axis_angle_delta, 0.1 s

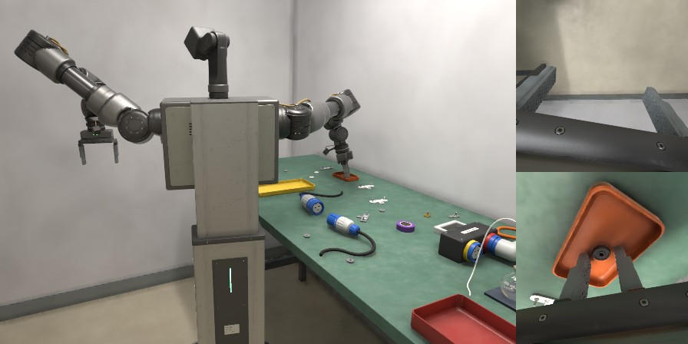R 497 -656 18, -13 -23 -96, 87 -50 0, 31. L 352 449 180, 0 0 -100, 0 100 0, 110. Base. Camera -1152 93 522, 95 -17 -27, -18 -98 0

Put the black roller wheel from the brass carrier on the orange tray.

right position: 0.0 0.0 0.2
left position: 0.0 0.0 0.0
base: 0.0 0.0 0.0
